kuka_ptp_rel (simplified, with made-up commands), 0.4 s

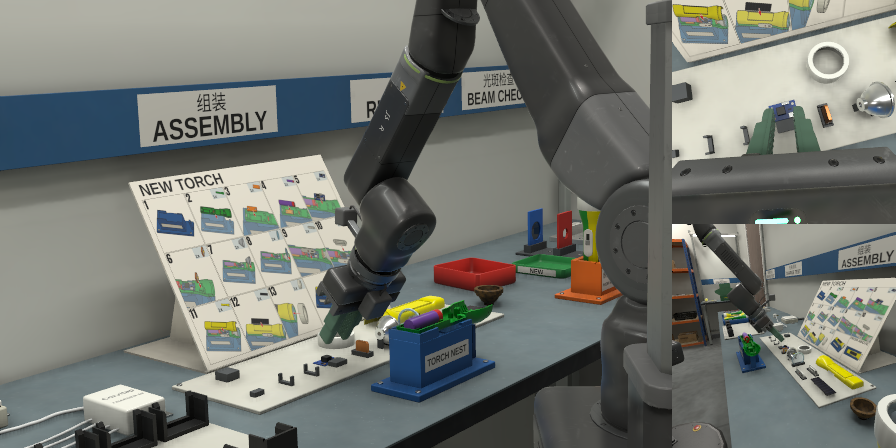R joints -42 48 94 91 1 87, 466 378 855, 44 43 -79, 70 -71 0, 20. Torso joints 478. Base. Camera -919 222 1240, 98 11 -16, 10 -99 -4

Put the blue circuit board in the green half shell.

PTP_REL {A1 1.50, A2 2.41, A3 -2.75, A4 -4.90, A5 6.62, A6 -3.13}
